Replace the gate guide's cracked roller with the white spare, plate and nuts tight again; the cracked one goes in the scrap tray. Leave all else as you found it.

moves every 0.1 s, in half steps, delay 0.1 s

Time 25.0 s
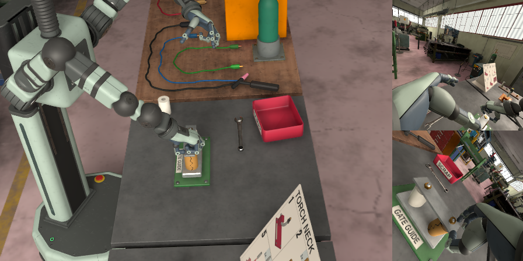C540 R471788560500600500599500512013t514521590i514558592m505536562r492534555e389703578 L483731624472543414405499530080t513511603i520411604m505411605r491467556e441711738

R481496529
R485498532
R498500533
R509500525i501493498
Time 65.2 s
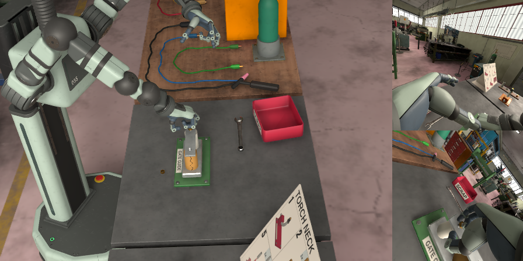C540 R469787590500600500596500528014t514521590i514558592m505537562r492534555e391697593 L483730625472543414405500530080t513511603i520411604m505411605r491467556e441711738

R527500480
R517500479i500501500
R504500492
hold
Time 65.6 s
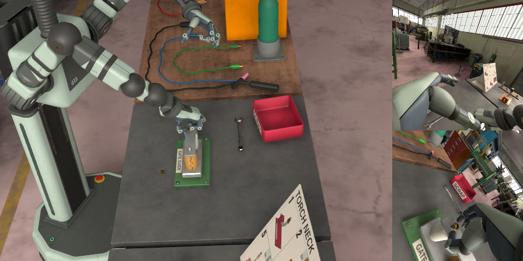C540 R474788586500600500596500528014t514521591i514557591m505537562r492534555e393700591 L483731625472543414405499530080t513511603i520411604m505411605r491467556e441711738

hold
hold
hold
hold
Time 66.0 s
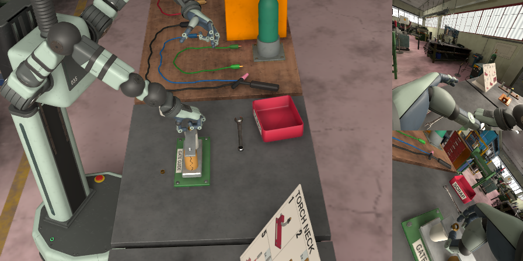C540 R473788587500600500596500528014t514521590i514558591m505537562r492534555e393700591 L483730625472543414405499530080t513511603i520411604m505411605r491467556e441711738

hold
R497498499
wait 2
R499498498500492500500t500503500i500497500
R501498497500482500500t500505500i500496501
R501498497500478500500i500496501
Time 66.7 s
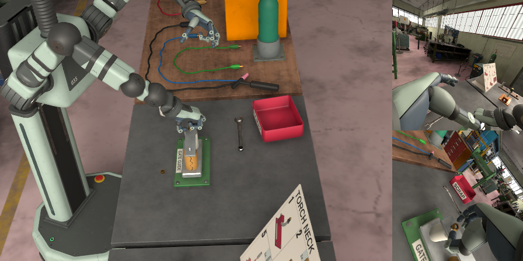C540 R474787587500600500595500532012t514522591i514556591m505537562r492534555e393701590 L483730625472543414405499530080t513511603i520411604m505411605r491467556e441711738

R498500501500478500500i501495500
R498498501502478499500i501495500
R498498501502478499500i501495500
R497498499500478500500t500497500i500495500
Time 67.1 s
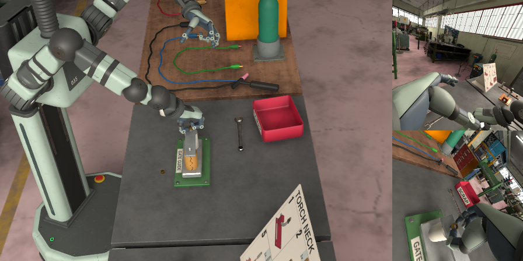C540 R474787587500600500588500547006t514525591i515551592m505537562r492534555e395703586 L483730625472543414405499530080t513511603i520411604m505411605r491467556e441711738

R497500499500478500500i500495500
R497500499500478500500t501501499i500499499
R497498499500480500500t501505498i501497497m500500499r500500499
R497498499500488500500t501509497i501494496m500500497r500500497
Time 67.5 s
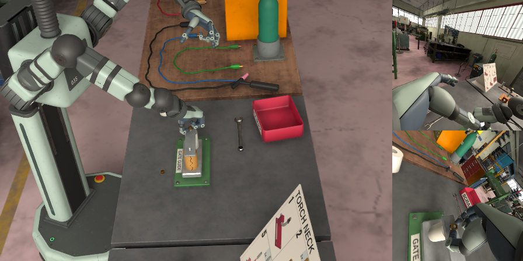C540 R474788587500600500579500561006t514524590i515548592m505537562r492534555e396706583 L483731625472543414405499530080t513511603i520411604m505411605r491467556e441711738

Rt501508497
Ri501493497m500500497
Rt501508498m500500497r500500498
Ri502492496r500500498
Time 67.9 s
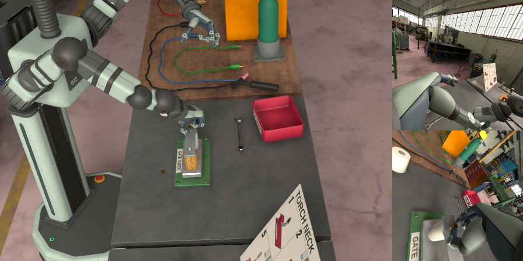C540 R474787587500600500577500564003t515527590i515547591m505537559r492534552e396707583 L483730625472543414405499530080t513511603i520411604m505411605r491467556e441711738

Rt501508497m500500497r500500498
R496498501500498500500
R497496502500484500500m500500498r500500498
R498494501502472499500m500500498
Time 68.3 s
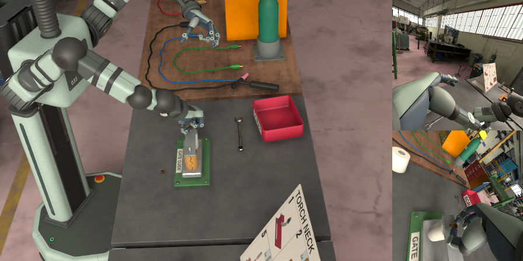C540 R474787587499600500576501565002t514527590i518547591m505537556r492534550e397708582 L483730625472543414405499530080t513511603i520411604m505411605r491467556e441711738

R497496499502480499500
R497498499499492498500m500500498r500501498
hold
hold
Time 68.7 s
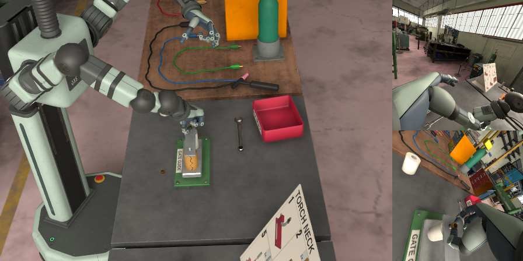C540 R474787587500600500567500574002t514527590i518547591m506537554r492535548e397710581 L483731625472543414405499530080t513511603i520411604m505411605r491467556e441711738

R497498499
Rt502507497m500501499r499501499
R496498498
hold
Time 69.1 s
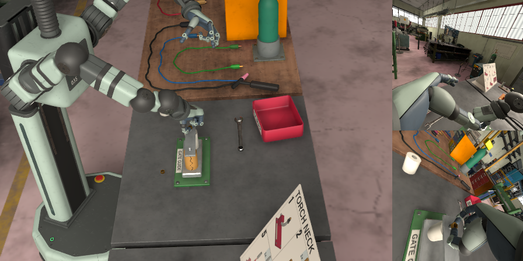C540 R474787587500600500568500574003t514527590i518547591m505538552r491536547e397710581 L483730625472543414405499530080t513511603i520411604m505411605r491467556e441711738

hold
R497494499
R497488499
R496476501500502500500
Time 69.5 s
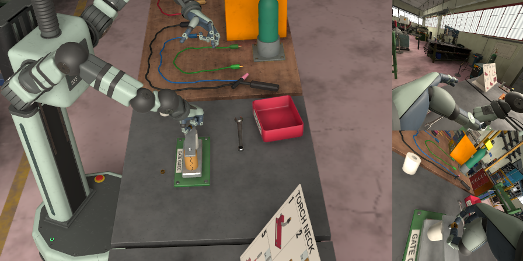C540 R474786587500600500568500574003t514527590i518547591m505538552r491536546e397709581 L483731625472543414405499530080t513511603i520411604m505411605r491467556e441711738

R490470499500508500500
R461472502500518500500
R426482504500526500500
R402498505500530500500
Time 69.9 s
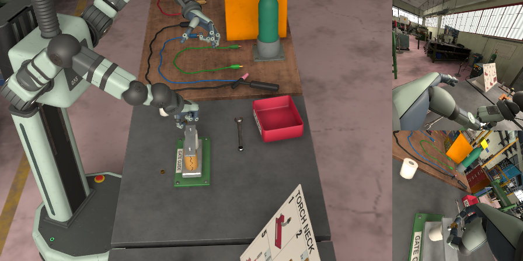C540 R467781587500600500576500565003t514527590i518547591m505538552r491536546e390700584 L483731625472543414405499530080t513511603i520411604m505411605r491467556e441711738

R400520504500532500500t503508497
R425554502501534502500
R455584501501536502500
R481600500499532503500
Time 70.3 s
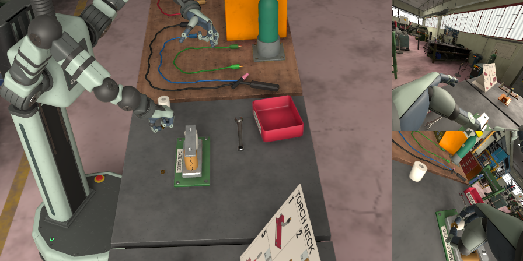C540 R451791588500600500590500544003t516527590i518547591m505538552r491536546e384693589 L483730625472543414405500530080t513511603i520411604m505411605r491467556e441711738

R494600502498528501500
R498580501500522500500
R496554501500516500500
R496532501500510500500
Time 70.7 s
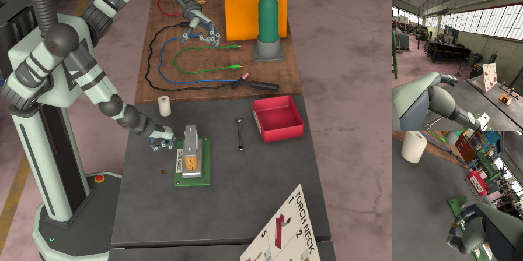C540 R450808587499600500596501528003t516527590i518547591m505538552r491536546e393701589 L483731625472543414405499530080t513511603i520411604m505411605r491467556e441711738

R498514501
R500504500499502498500
hold
R497500499
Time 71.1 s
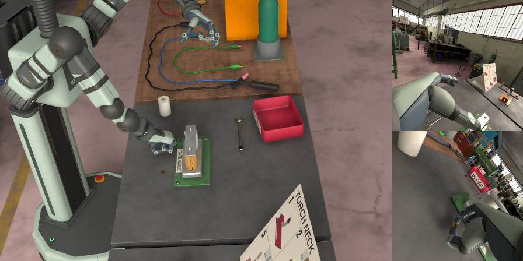C540 R451810588500600500597500526003t516527590i518547591m505538552r491536546e394702589 L483730625472543414405499530080t513511603i520411604m505411605r491467556e441711738

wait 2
R497502499
R497504499
R498506501
R498506501
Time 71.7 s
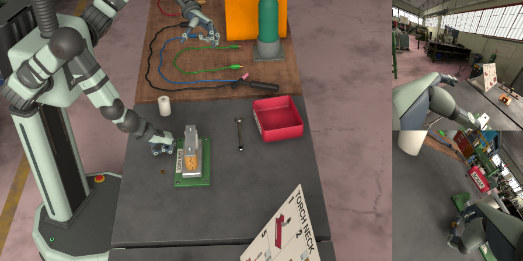C540 R450811588500600500597500526003t516527590i518547591m505538552r491536546e395702588 L483730625472543414405499530080t513511603i520411604m505411605r491467556e441711738

R497506499
R497498499
hold
hold
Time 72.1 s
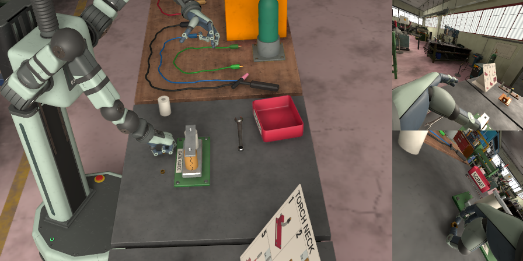C540 R450812588500600500597500526003t516527590i518547591m505538552r491536546e395703588 L483730625472543414405499530080t513511603i520411604m505411605r491467556e441711738

hold
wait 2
Rt501507497i499493497
Rt500503499i499497499
Rt500499500i501500500
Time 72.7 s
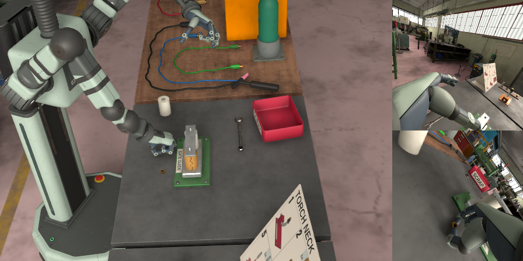C540 R450812588500600500597500526003t516527590i516547592m505538552r491536546e395703588 L483730625472543414405499530080t513511603i520411604m505411605r491467556e441711738

Ri502500500
Rt500499500i501501500
hold
Rt500498499i500503499
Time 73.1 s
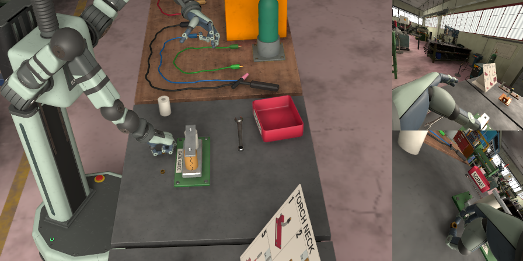C540 R450812588500600500597500526006t516525591i518548592m505538552r491536546e395703588 L483730625472543414405499530080t513511603i520411604m505411605r491467556e441711738

Rt500494499i500508499m500499502r500499502
Rt499492500i498512499m500499506r500499504
Rt498496500i498508500m500499507r500500505
Rt499500501i498503501m500499506r501499505
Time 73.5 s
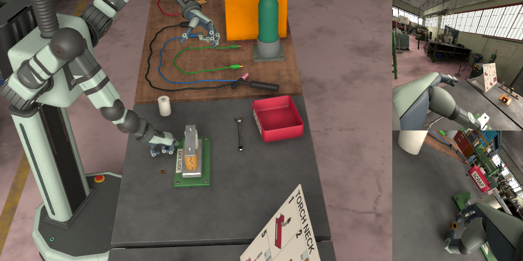C540 R450812588500600500597500526017t515518590i516558591m506537557r491535550e395703588 L483731625472543414405499530080t513511603i520411604m505411605r491467556e441711738

R497496499t499503500i498499500m500500505r501499504
R499490498i498499500r500499504
R499478498500502500500r500499503
R497464499500506500500
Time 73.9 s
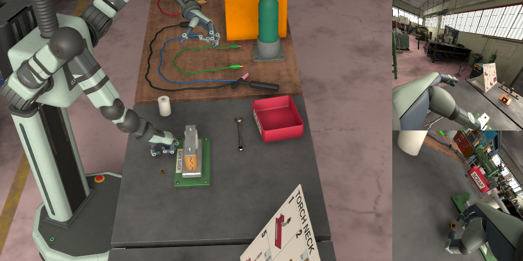C540 R451810587500600500597500525014t514521590i514558591m505537562r491534555e394701589 L483731625472543414405499530080t513511603i520411604m505411605r491467556e441711738

R497440502500508500500
R497416502500510500500
R499402498500514500500
R502400496500516500500
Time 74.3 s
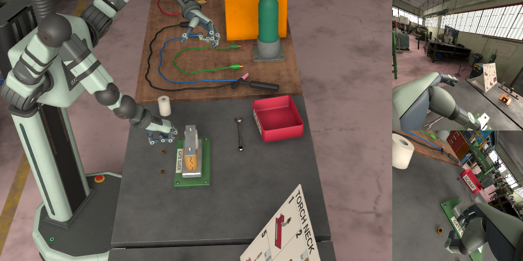C540 R451793588500600500598500518013t514521590i514558591m505537562r492534556e384691595 L483730625472543414405499530080t513511603i520411604m505411605r491467556e441711738

R523414485500516500500
R551434471500516500500
R575462460501516502500
R586490455501516502500
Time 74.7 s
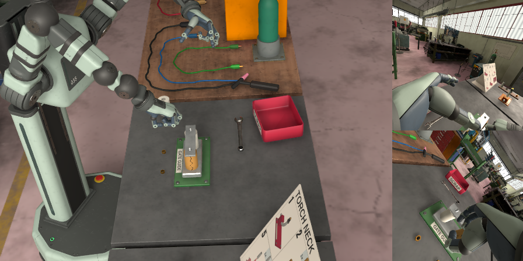C540 R460779582500600500600500506013t514521590i514558591m505537562r492534556e381690598 L483730625472543414405499530080t513511603i520411604m505411605r491467556e441711738

R575504460500512500500
R554504469501510497500
R527500482
R507498493499502498500
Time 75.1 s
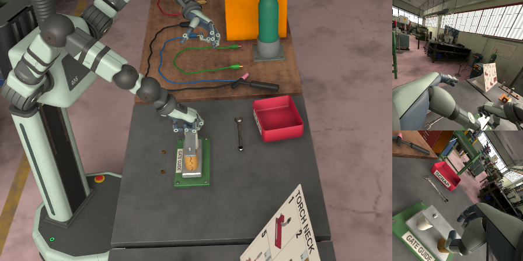C540 R473780576500600501600500499013t514521590i514558591m505537562r492534556e389696594 L483731625472543414405499530080t513511603i520411604m505411605r491467556e441711738

hold
hold
hold
hold
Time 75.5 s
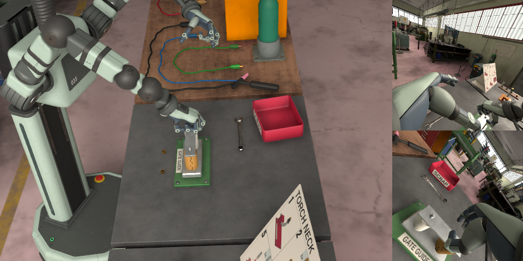C540 R473780576500600500600500498013t514521590i514558591m505537562r492534556e389696594 L483730625472543414405499530080t513511603i520411604m505411605r491467556e441711738

Rt500499501i500501502m500500501
Rt500496505i500506507m499500507
Rt500486512i501517513m499506524
Rt500475513i504526512m499528539
Rt501473508i503523506m501548535
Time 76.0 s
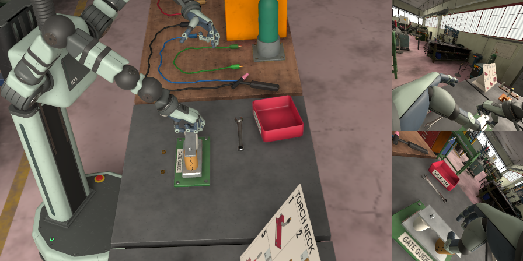C540 R473780576500600500600500499027t514514598i514569602m504537576r492534556e389696594 L483730625472543414405499530080t513511603i520411604m505411605r491467556e441711738

Rt499481502i504512501m501547521
Rt498491499i503505499m500529505
Rt498496499m500513500
hold
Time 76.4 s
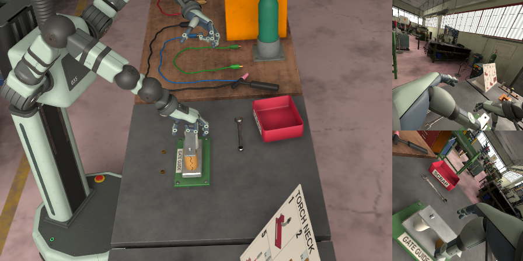C540 R473780576500600500600500499081t513491604i519588605m505586606r492534556e389696594 L483730625472543414405499530080t513511603i520411604m505411605r491467556e441711738

Rm500503500
hold
R497500499t500507502i500497501m500497500
R497502499t500511501i500494501m500493500
R497506499t500514501i500491501m500490500
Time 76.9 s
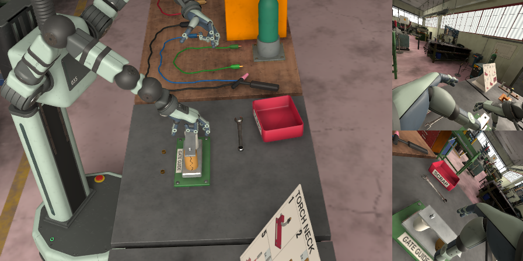C540 R473780576500600500600500499081t513492604i520587605m505588605r492534556e389696594 L483730625472543414405499530080t513511603i520411604m505411605r491467556e441711738

R497512499t500512500i500490500m500489500
R497514499t500510500i500490500m500489500
R497514499t500504500i500490500m500489500
R497512499t500505500i500496500m500495500
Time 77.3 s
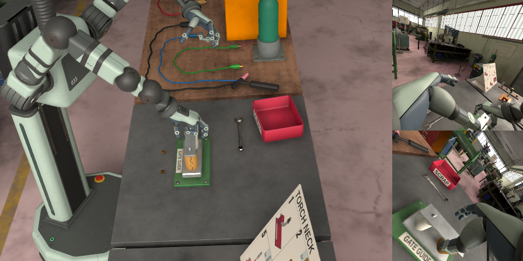C540 R473782576500600500600500499056t513506605i520575606m505575605r492534556e391697594 L483730625472543414405499530080t513511603i520411604m505411605r491467556e441711738

R498514501i500497500m500495500
R498514501t500501500i500501500m500499500
R497514499t500505500i500498500m500497500r500500499
R497512499t500501500i500499500m500499500r500501500
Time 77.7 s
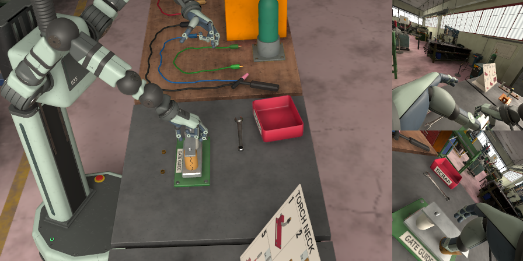C540 R473786576500600500600500499049t513509605i520571606m505570605r492534556e392698593 L483730625472543414405499530080t513511603i520411604m505411605r491467556e441711738

R497508499t500502500i500500499m500498500r500501500
R497506499t500499500i500498500m501500500r500500501
hold
Rm500501500
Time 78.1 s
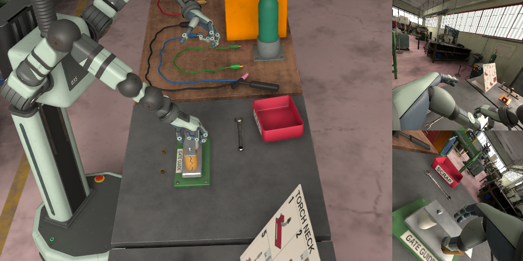C540 R473788576500600500600500499045t513511605i519570605m505568606r492534556e393699593 L483730625472543414405499530080t513511603i520411604m505411605r491467556e441711738

hold
hold
Rt500502500i500498500m500497500
Rt500505500i500495500m500495500
Rm500495500
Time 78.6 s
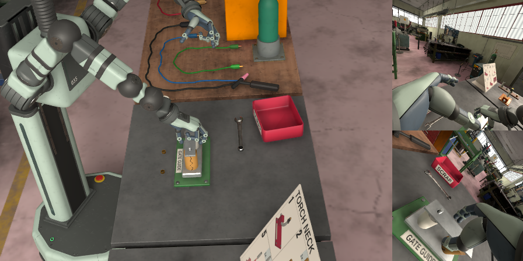C540 R473788576500600500600500499042t513512605i519567606m505567606r492534556e393699593 L483730625472543414405499530080t513511603i520411604m505411605r491467556e441711738

Rt500505500i500495500m500495500
Rt500504500i500494500m500495500
Rt500504500i500494500m500494500
Rt500504500i500494500m500494500
